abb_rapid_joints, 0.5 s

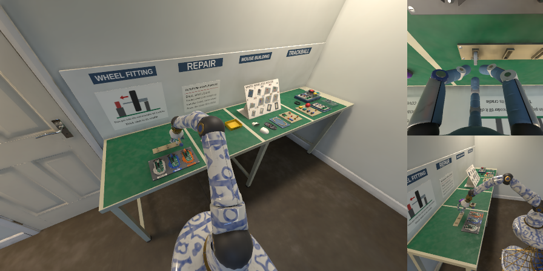R joints 21 53 28 75 -38 29 -39, 752 -48 907, 50 0 -87, 45 86 26, 20, tips 0 -18 147, 15 9 147, -15 9 147. Torso joints 532. Base. Camera 15 112 1564, 67 -35 -66, -46 -89 0
MoveAbsJ [20.8,53.3,27.7,74.6,-37.8,29.3,-39.0], vmax, fine, tool0;
g_MoveTo 19.7;
Set_thumb [0.0,-18.1,146.7];
Set_index [15.3,8.8,146.5];
Set_middle [-15.3,9.0,146.8];
Set_torso [531.6];
Set_base [0.0,0.0,0.0];

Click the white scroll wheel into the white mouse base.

MoveAbsJ [20.1,54.6,26.6,74.8,-38.4,27.5,-38.2], vmax, fine, tool0;
g_MoveTo 19.9;
Set_thumb [0.0,-17.6,146.9];
Set_index [15.4,9.5,146.9];
Set_middle [-15.7,9.4,146.9];
